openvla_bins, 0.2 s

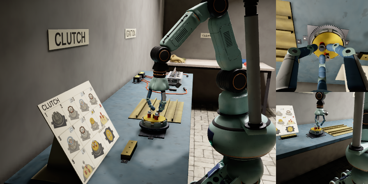R 95 75 1275, -2 97 24, -58 18 -80, 26, tips 0 -21 147, 19 11 147, -18 11 147. Base. Camera 476, 3 -97 -24

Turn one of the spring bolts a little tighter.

128 134 130 128 124 127 47 128 128 128 128 128 128 128 128 128 128 128 128
